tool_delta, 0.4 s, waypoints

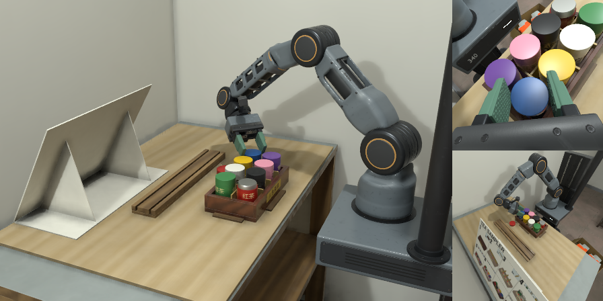R 72 534 1328, 30 52 -80, -94 0 -35, 51. Base. Camera 1444, 0 38 93, 100 0 0

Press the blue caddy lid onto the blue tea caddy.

R500500501499499500515 B500500499
